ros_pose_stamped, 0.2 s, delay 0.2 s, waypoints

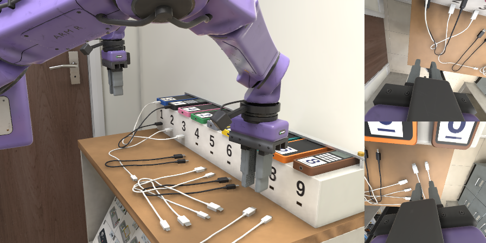R 488 -312 89, -2 0 -100, 26 -97 0, 20. L 419 280 164, 2 0 -100, 1 -100 0, 26. Base. Camera 73 -811 387, 45 85 -27, 88 -47 0
right_pose: {position: {x: 0.4880, y: -0.3120, z: 0.0885}, orientation: {x: 0.991, y: 0.131, z: -0.008, w: 0.000}}
right_gripper: {position: 0.0198}
left_pose: {position: {x: 0.4189, y: 0.2801, z: 0.1645}, orientation: {x: 1.000, y: 0.003, z: 0.008, w: 0.002}}
left_gripper: {position: 0.0259}
base: {forward: 0.0000, left: 0.0000, turn_left: 0.000}

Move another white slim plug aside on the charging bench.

right_pose: {position: {x: 0.5256, y: -0.3137, z: 0.0625}, orientation: {x: 0.986, y: 0.169, z: -0.002, w: -0.001}}
right_gripper: {position: 0.0206}
left_pose: {position: {x: 0.3713, y: 0.2713, z: 0.1725}, orientation: {x: 1.000, y: 0.005, z: 0.006, w: 0.001}}
base: {forward: 0.0002, left: 0.0000, turn_left: -0.001}
